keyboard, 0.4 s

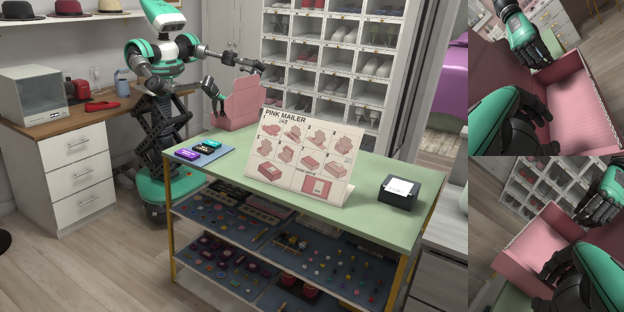R -63 654 1853, 2 100 2, 62 -2 78, 26, tips 15 25 125, 21 65 125, 4 67 125, -13 68 122, -27 70 109. L 87 629 2009, -3 100 -7, 49 7 87, 28, tips 15 -26 124, 21 -69 126, 4 -68 126, -13 -68 122, -28 -71 109. Base. Camera 1594, 1 44 90, 100 -3 0

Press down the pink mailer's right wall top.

R> d1 r11 z7 index 0 2 0 middle 0 1 0
